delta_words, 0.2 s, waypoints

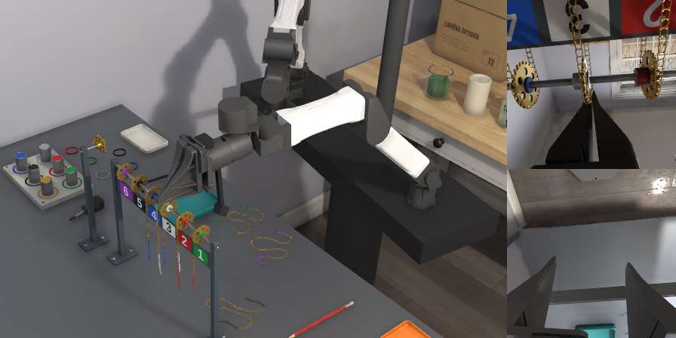R 119 1029 1656, -3 100 -3, 50 -1 -87, 75. L -143 853 1130, -78 5 -63, 63 0 -78, 2. Camera 1982, 2 57 82, 100 -3 0

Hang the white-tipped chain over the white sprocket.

R right 0 L near 1 tipaway 0 open 8
